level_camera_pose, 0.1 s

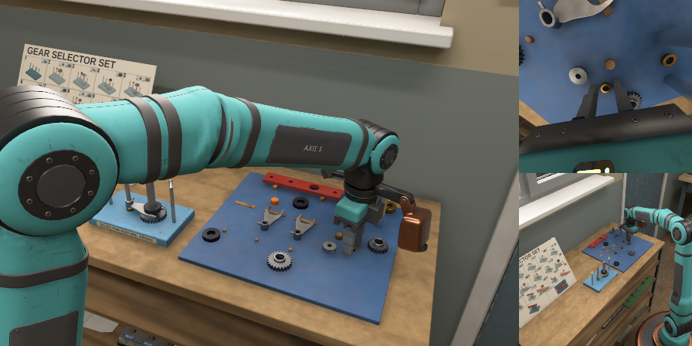R 207 596 704, 0 100 0, 60 0 80, 29. Base. Camera 619, 1 52 85, 100 -3 0
R552649426500600500560500580029 B500500500

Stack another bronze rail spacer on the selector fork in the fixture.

R552649426500600500560500580009
